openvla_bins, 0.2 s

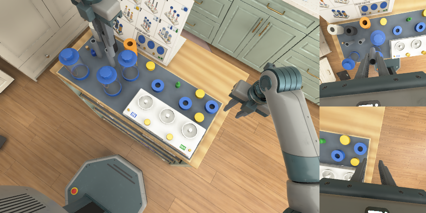R 277 19 696, -6 31 95, 84 53 -11, 39. L -170 -217 591, -6 30 95, 83 54 -11, 22. Base. Camera 785, 5 -30 -95

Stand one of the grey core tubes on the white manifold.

147 122 132 129 120 102 79 160 158 127 128 128 128 0 128 128 128
